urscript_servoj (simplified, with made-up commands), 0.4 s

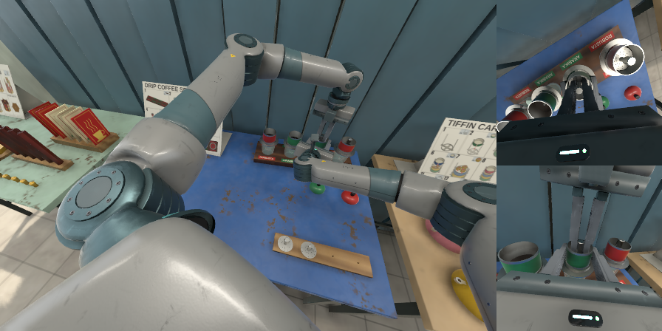R joints 82 -8 -112 85 4 -79 110, 730 219 124, 95 21 -25, 21 -98 0, 57. L joints 100 29 -110 75 103 -78 53, 725 218 126, 0 0 -100, 17 -99 0, 14. Torso joints 676. Base. Head 44 49. Camera 113 57 598, 47 46 -75, 70 -72 0
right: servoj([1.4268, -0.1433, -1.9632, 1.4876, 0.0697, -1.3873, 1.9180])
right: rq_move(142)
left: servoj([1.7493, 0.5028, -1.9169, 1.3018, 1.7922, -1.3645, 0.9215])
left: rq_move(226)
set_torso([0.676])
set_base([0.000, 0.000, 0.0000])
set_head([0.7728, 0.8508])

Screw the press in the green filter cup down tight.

right: servoj([1.4272, -0.1426, -1.9630, 1.4916, 0.0709, -1.3891, 1.9174])
right: rq_move(159)
left: servoj([1.7160, 0.5104, -1.8552, 1.2979, 1.7503, -1.4027, -0.1445])
left: rq_move(255)
set_base([0.000, 0.000, -0.0004])
